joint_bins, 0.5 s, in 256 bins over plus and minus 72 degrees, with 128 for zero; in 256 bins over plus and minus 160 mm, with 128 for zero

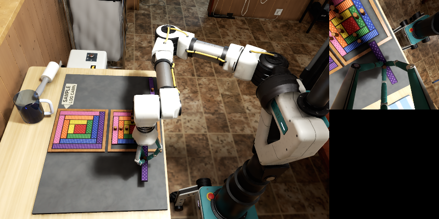R joints 90 33 -86 123 90 -94 -29, 472 -27 76, -5 0 -100, -50 86 2, 9, tips 0 -10 199, 9 6 200, -11 6 199. Torso joints 288. Base. Camera 529 457 953, -13 -63 -77, -99 7 11

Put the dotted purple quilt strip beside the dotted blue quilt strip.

126 160 130 135 140 124 104 0 128 128 128 128 128 128 128 128 128 128 128 128 128
